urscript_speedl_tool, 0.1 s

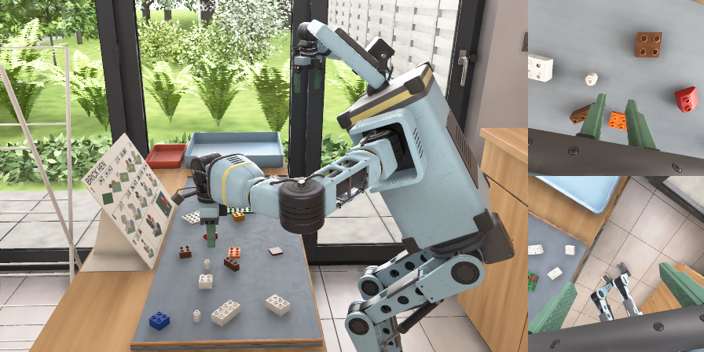R 170 335 1807, 0 100 0, 70 0 71, 110. L -142 615 1100, 0 100 0, -6 0 100, 27. Base. Camera 1446, 0 36 93, 100 0 0

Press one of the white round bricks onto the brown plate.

speedl(in_tool([0.000, 0.000, 0.000, 0.00, 0.00, 0.00]), a=5) # right
rq_move(0) # right
speedl(in_tool([0.025, -0.121, 0.049, 0.00, 0.00, 0.00]), a=5) # left
rq_move(193) # left
set_base([0.000, 0.000, 0.00])
